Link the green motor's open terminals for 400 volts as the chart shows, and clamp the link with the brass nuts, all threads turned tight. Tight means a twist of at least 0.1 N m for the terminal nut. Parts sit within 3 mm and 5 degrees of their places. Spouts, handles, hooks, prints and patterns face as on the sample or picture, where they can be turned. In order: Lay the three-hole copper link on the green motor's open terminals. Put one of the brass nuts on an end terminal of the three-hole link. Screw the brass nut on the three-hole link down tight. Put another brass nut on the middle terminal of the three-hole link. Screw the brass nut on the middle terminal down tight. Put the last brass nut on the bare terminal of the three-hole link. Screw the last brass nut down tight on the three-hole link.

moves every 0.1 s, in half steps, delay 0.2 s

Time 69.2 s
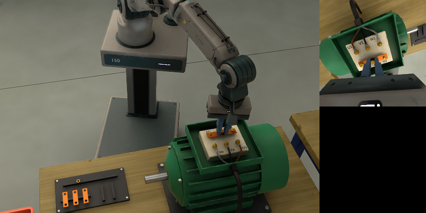C547 R547714420500600500400500500010e500648494

R498500500500588500500
R500500502498610500500
R500500502498612500500
R500500500498612500500
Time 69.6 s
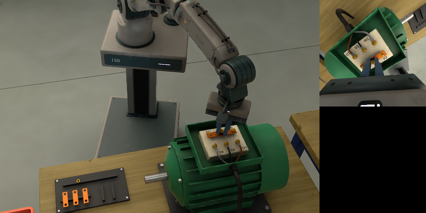C547 R547714420500600500407500537010e501648494

R500500500498612500500
R502498500498612500500
R502498500496612501500
R502498500496612501500
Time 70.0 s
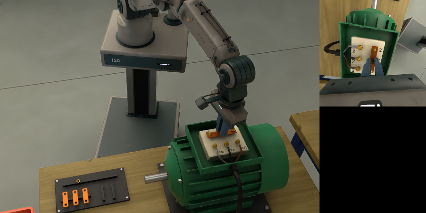C547 R547714420500600500461500592010e505648496

R502498498496610499500
R504498497496610499500
R504498497496612499500
R503498495496612501500
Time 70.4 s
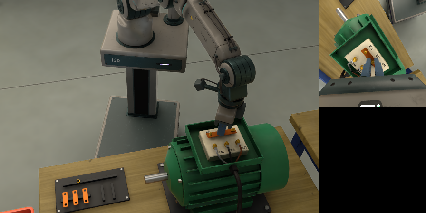C547 R547714420500600500537500593010e508647498

R503498495496612499500
R503498495496612499500e523502512
R503498495496612499500
R501498496496612501500
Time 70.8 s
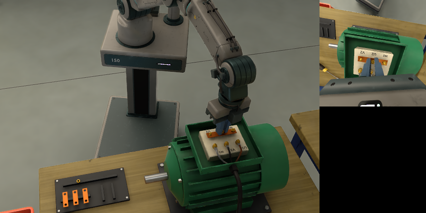C547 R547714420500600501592500539010e511648499

R501498496496612501500
R501498496494612501500
R501498496494612501500
R499498496496612501500
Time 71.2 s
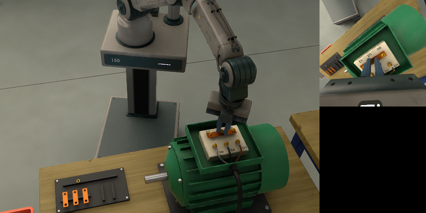C547 R547714420500600501593500462010e515649501

R500498498496612499500
R500498498496612499500
R500496498496612501500
R498496500498610500500
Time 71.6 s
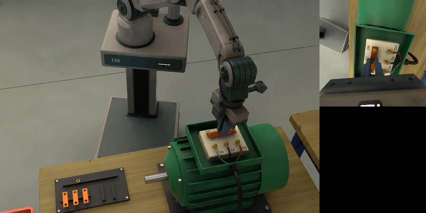C547 R547714420500600500538500408010e519650502

R498496500496610501500
R498496500496612501500
R498496502498612500500e522512508
R498496502498612500500
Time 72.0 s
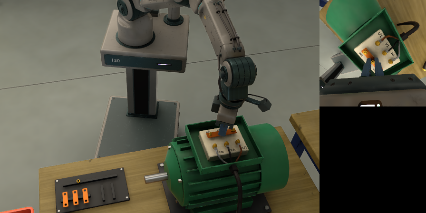C547 R547714419500600500462500407010e521651503

R499496504498604500500
R499496504498568500500
hold
R501496504500506502500
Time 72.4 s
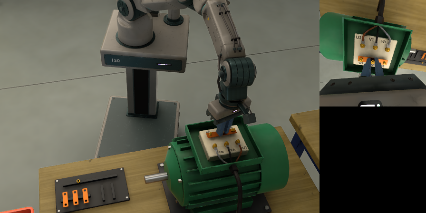C547 R547714419501600500409500458010e525653504

hold
hold
R501496504502496500510
R501496504502486500508
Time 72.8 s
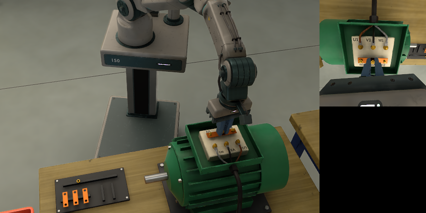C547 R547714419500600499407500464010e526654505

R498498502502450500500
R498502500502412500500
R498502500502390500500
R498500500502382500500
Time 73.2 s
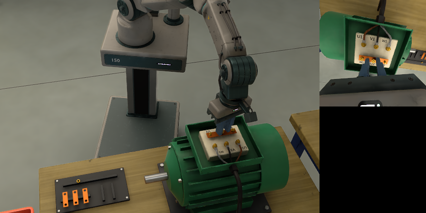C547 R547714420500600500417500444018e525653504

R498500500502380502500
R498500498502380502500
R500498498502382500500
R498498500504382499500
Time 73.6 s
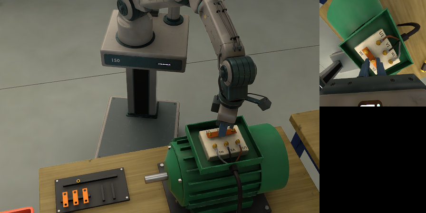C547 R547714420500600500485500401018e522651504

R498500500504382499500
R500500500502380500500
R500500500502380500500e489494496
R500498500502382502500
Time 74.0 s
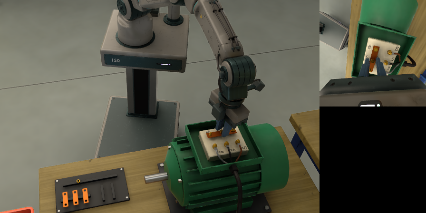C547 R547714420500600500563500423018e518649502

R500500500502382502500
R500500500502382500500
R498500500502380500500
R498500500502380502500
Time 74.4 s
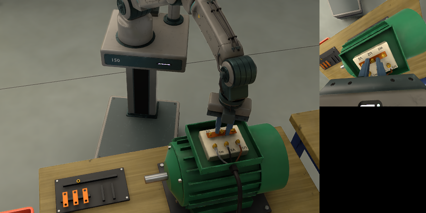C547 R547714420500600500600500495018e515648501

R500500500502380502500
R500498500504382499500
R498498500504382499500
R498500500502382500500
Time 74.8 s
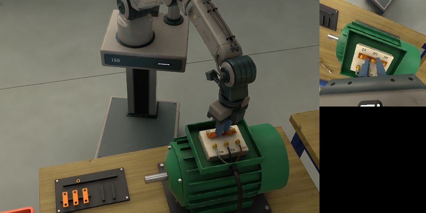C547 R547714420500600500570500571018e511647499

R500500502502380500500
R500500500502380502500
R500500500502382502500
R500500500502386500500
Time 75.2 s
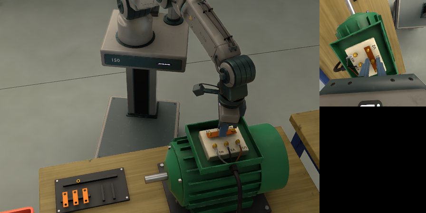C547 R547714420500600500494500600018e507647497

R500500500502404500500
R498500500500430500500
R500500500500462500500
hold
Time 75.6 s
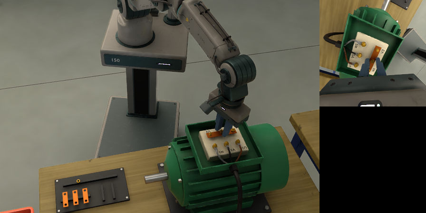C547 R547714420500600500429500570018e503647495

R500500500500498500500
R500500500500500500482
hold
hold
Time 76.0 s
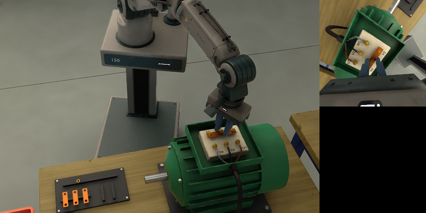C547 R547714420500600500421500562013e502647495

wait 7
R500498502500544500500
R500498502500590500500e521500512
R500498502498612500500
R500498500498614500500
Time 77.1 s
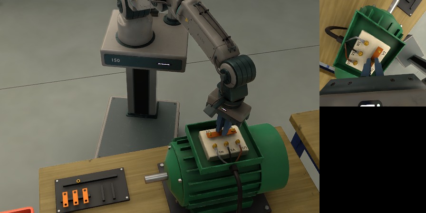C547 R547714420500600500428500569010e503647495

R500498500498614500500
R500498500498614500500
R500498500496614501500
R500498500496614499500
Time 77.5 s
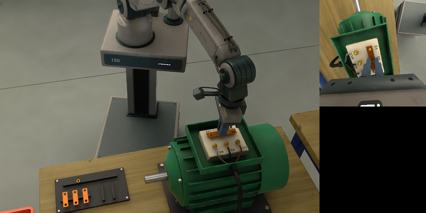C547 R547714420500600500499500600010e507647497

R500498500496614499500
R500498498498614500500
R500498498498614500500
R500498498496616501500
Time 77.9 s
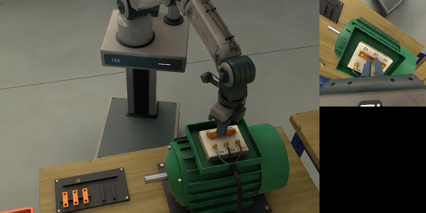C547 R547714420500600500571500570010e510647499

R500498498496616501500
R500498498496614501500
R500498498496614501500
R500498498496614501500
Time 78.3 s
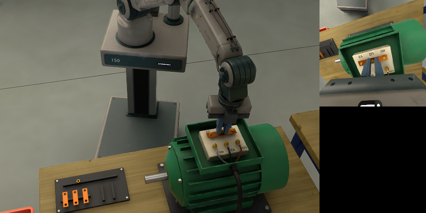C547 R547714420500600501600500497010e514648500

R498498498496614501500
R498498498496614501500e522508510
R498498498496614501500
R498498500498614500500
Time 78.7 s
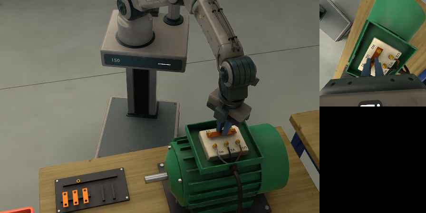C547 R547714420500600500567500426010e517649502

R498498500498616500500
R498498500498616500500
R498498500496614501500
R498498500496614501500
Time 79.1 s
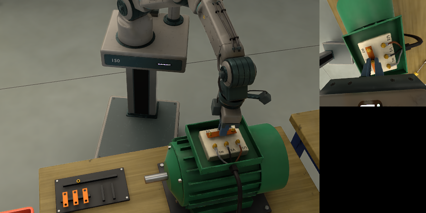C547 R547714420500600500493500400010e521651503

R498498502496614501500
R498498502498608500500
R498498502498570500500
R498498502500528502500
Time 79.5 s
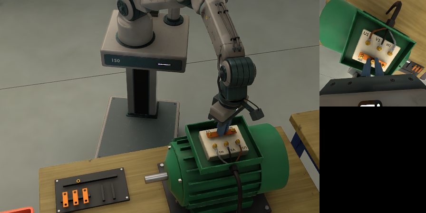C547 R547714419501600500423500436010e524652504

hold
hold
R498498502500496500510
R498498502500488500508
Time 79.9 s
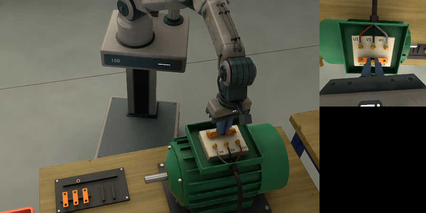C547 R547714419500600500407500463010e525653504

R498498502500452500500
R500500500502412502500e493496497
R500500500502388502500
R500500500504382501500
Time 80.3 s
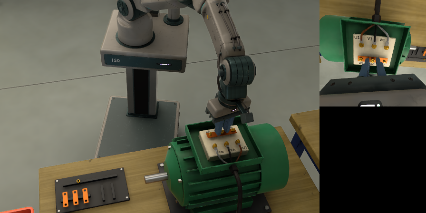C547 R547714420500600500413500451018e525652505

R498500500504382499500
R498500498502382500500
R500500500502382500500
R500498500502380500500
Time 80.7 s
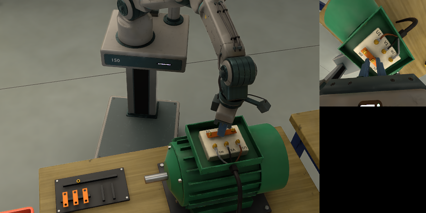C547 R547714420500600500475500403018e522651503

R500498500502380500500
R498500500502382500500
R500500500502382502500
R500500500502382502500e489498494
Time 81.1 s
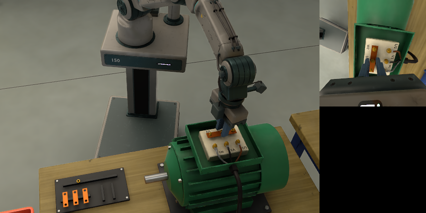C547 R547714420500600500555500417018e518649502

R500500500504380501500
R498500500504380499500
R498500500502382500500
R498500500502382500500
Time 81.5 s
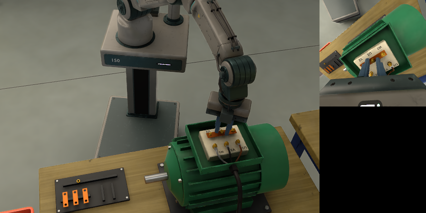C547 R547714420500600500599500485018e515648501

R500498502502380502500
R500498500502380502500
R500498500502382500500
R500500500502382500500
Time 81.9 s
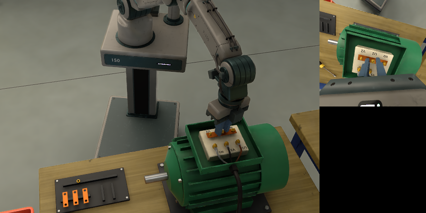C547 R547714420500600500577500564018e511647499

R500500500502382500500
R500500500502382502500
R500500500502380502500
R498500500502384500500
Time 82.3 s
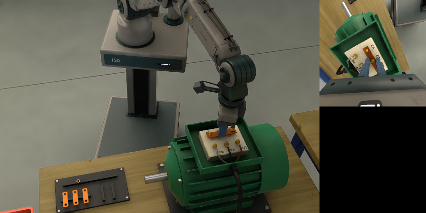C547 R547714420500600500505500600018e507647498

R498500500502404500500e491500496
R498500500502430500500
R502500500500462500500
R500500500500486500500
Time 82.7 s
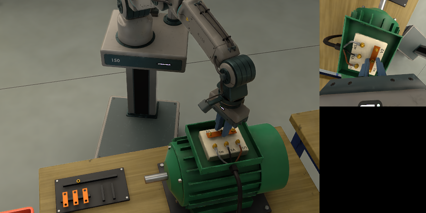C547 R547714420500600500433500574018e503647496

hold
R500498500500500500482
R500500500
hold
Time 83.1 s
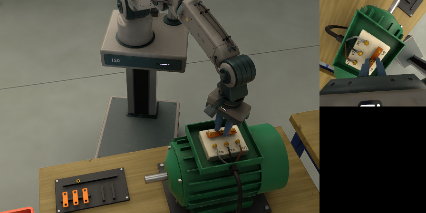C547 R547714420500600500421500562018e503647496

hold
hold
hold
R498498500500546500500
R498498500500590500500
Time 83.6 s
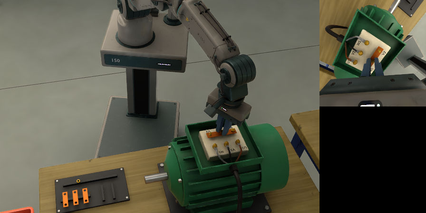C547 R547714420500600500421501561010e503647496

R498498500498612500500
R500498500498614500500
R500498500498614500500
R500498500498614500500
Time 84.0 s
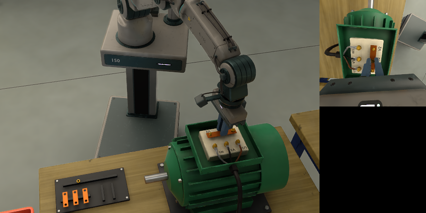C547 R547714420500600500469500595010e505647497

R500498500496614501500
R500498500496614501500
R500498500498614500500
R500498500498614500500
